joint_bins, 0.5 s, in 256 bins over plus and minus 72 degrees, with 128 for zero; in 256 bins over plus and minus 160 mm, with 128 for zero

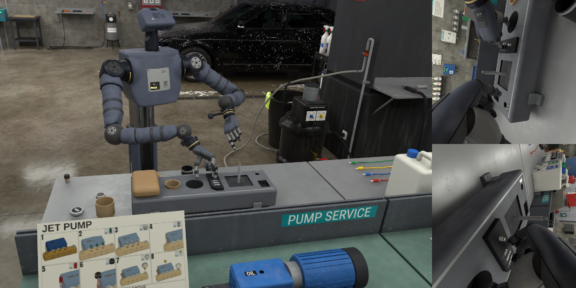R joints 44 18 -59 89 21 -59 -22, 614 -26 130, 53 -31 -79, 38 92 -10, 42, tips 15 8 124, 12 86 124, 6 44 74, -10 41 65, -21 40 58. L joints 26 53 -41 126 26 -64 -4, 506 224 193, 43 35 -83, -64 77 0, 72, tips 15 12 123, 15 -106 124, 6 -44 75, -10 -40 66, -21 -39 60. Torso joints 792. Base. Camera 1794 -837 914, -74 54 -40, 57 82 4

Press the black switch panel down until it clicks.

128 128 128 128 128 128 128 99 128 131 128 129 125 128 128 128 128 128 127 129 127 128 129 129 127 128 128 128 127 128 180 128 125 129 128 131 128 128 128 128 128 128 128 128 128 128 128 128 128 128
